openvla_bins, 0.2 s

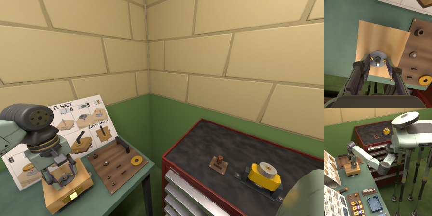R -348 245 388, 0 90 43, 48 -38 80, 43. Base. Camera 475, 0 -91 -42

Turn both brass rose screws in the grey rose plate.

128 128 127 128 151 139 63 128 128 128
